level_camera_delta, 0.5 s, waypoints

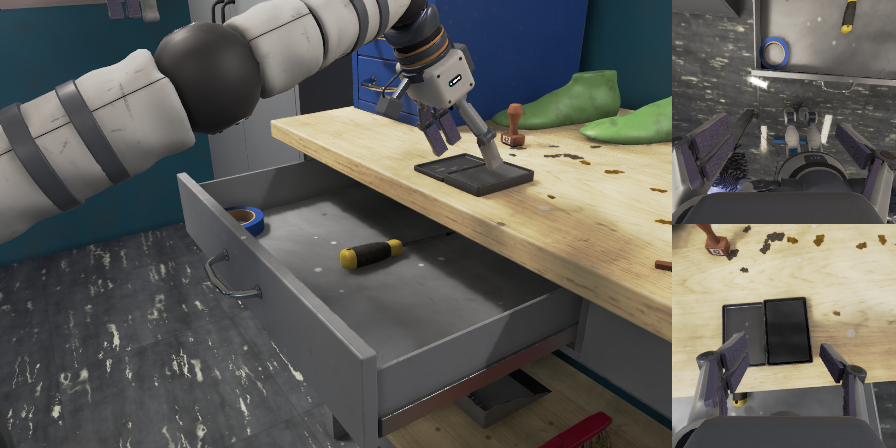R 168 219 705, 44 87 22, 43 1 -90, 90. L -288 42 832, 0 100 0, 56 0 -83, 120. Camera 1152, -2 41 91, 100 5 0

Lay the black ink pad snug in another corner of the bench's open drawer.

R511525501500500499500 L500500500500500500500
